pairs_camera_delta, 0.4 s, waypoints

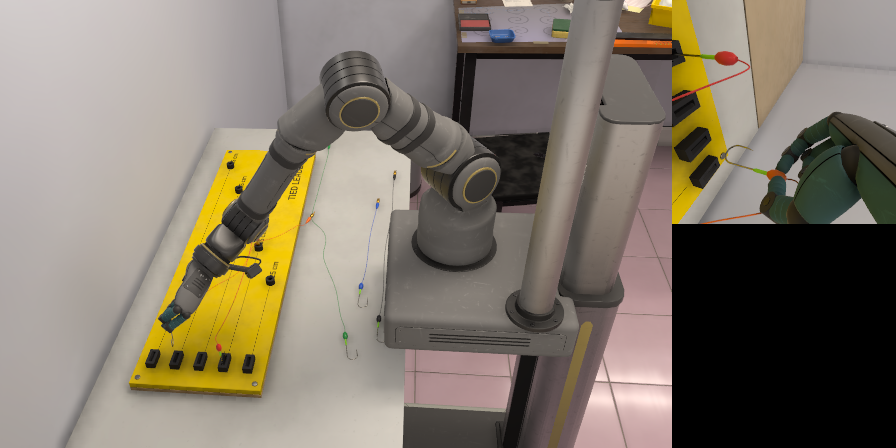R -288 161 1125, -69 52 50, -15 57 -81, 0, tips 15 29 90, 17 46 92, 5 37 55. Base. Camera 935, -4 -78 -63

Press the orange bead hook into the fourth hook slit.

position x=+1 y=+19 z=+8 rotation rx=+6.0 ry=-3.6 rz=+0.1 thumb thumb_x=+0 thumb_y=+4 thumb_z=-1 index index_x=+0 index_y=-3 index_z=-2 middle middle_x=+0 middle_y=+0 middle_z=+0 | base forward=+0 left=+0 turn_left=+0.0
